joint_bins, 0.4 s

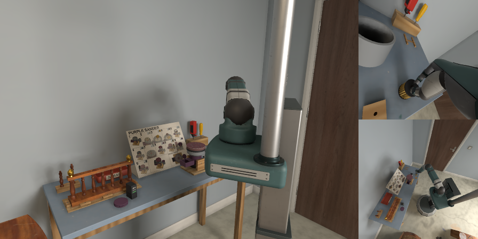R joints 79 71 84 -12 0, 195 -615 60, 0 0 -100, 20 -98 0, 2, tips 15 34 124, 16 58 125, 6 44 67. Torso joints 819. Base. Camera -46 893 684, 35 -91 -23, -93 -37 0

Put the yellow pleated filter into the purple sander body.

128 112 140 132 128 0 128 128 128 128 128 128 128 128 126 128 128 128 128
